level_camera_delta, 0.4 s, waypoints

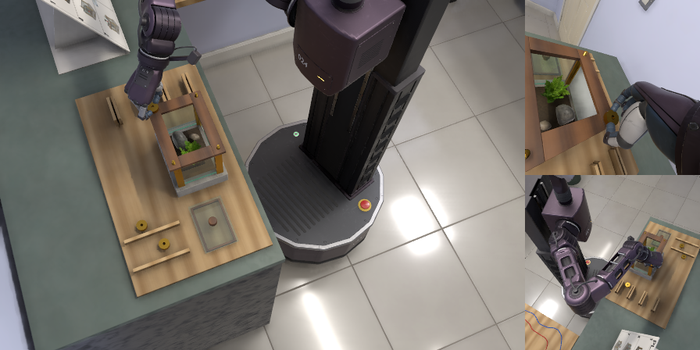R -215 1039 630, 0 100 0, -50 0 -86, 10, tips 10 22 92, 15 52 93, 5 38 53, -9 35 48, -18 35 43. Base. Camera 2066, 2 91 42, 100 -2 0

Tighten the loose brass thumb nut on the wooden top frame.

R499502500500519501490t508520488i505479485m500500500r500500500l500501500 B500500500
